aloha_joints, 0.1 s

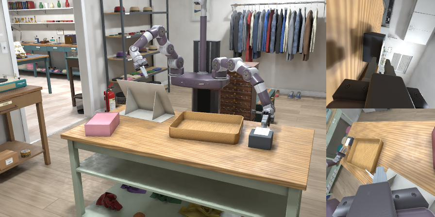R joints 17 42 -21 102 -125 -59 103, 561 -173 1107, 35 63 -70, 57 -73 -37, 0. L joints 59 83 12 51 -65 -66 120, 539 618 862, 99 4 -13, 13 0 99, 26. Torso joints 705. Base. Camera 2345 909 1514, -84 -45 -30, -47 88 -2
[1.021, 1.446, 0.216, 0.895, -1.127, -1.145, 2.089, 0.28, 0.290, 0.729, -0.365, 1.789, -2.185, -1.035, 1.794, 0.00, 0.705, 0.000, 0.000, 0.000]

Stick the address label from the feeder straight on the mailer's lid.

[0.982, 1.545, 0.163, 0.788, -1.091, -1.119, 2.125, 0.28, 0.290, 0.729, -0.365, 1.789, -2.185, -1.036, 1.794, 0.01, 0.705, 0.000, 0.000, 0.000]
